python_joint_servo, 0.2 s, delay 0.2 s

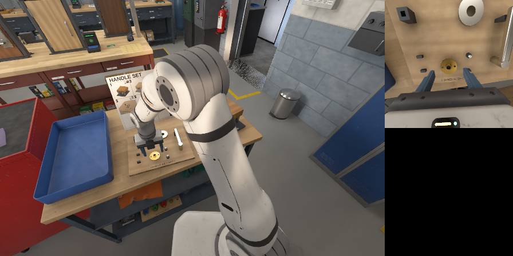R joints -44 30 110 0 41 25, 418 349 66, 0 0 -100, 33 -94 0, 70. Torso joints 496. Base. Camera 3 152 677, 68 2 -73, 3 -100 0
arm.servo_j([-0.771, 0.516, 1.917, 0.003, 0.708, 0.434])
arm.gripper.move(0.070)
torso.move(0.496)
base.move(0.000, 0.000, 0.000)

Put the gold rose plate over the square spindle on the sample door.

arm.servo_j([-0.763, 0.574, 1.921, 0.022, 0.647, 0.411])
